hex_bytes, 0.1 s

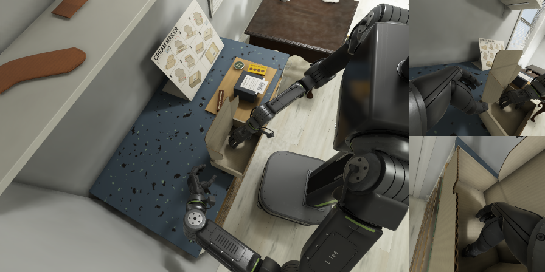R 43 945 372, -4 100 6, -89 -1 -46, 69, tips 11 -3 104, 18 80 105, 3 78 105, -10 81 102, -23 81 89. L -90 755 189, 53 60 59, 71 6 -70, 39, tips 12 -14 105, 17 -65 106, 3 -66 106, -10 -65 103, -23 -67 92. Base. Camera 1759, -13 91 40, 99 14 0

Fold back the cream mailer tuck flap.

80080080080080080029580080080080080080080080080080080080080080080087483D7B97EF7488735C88008428048007C28048007C48048007BC7FA8067CE801800800800
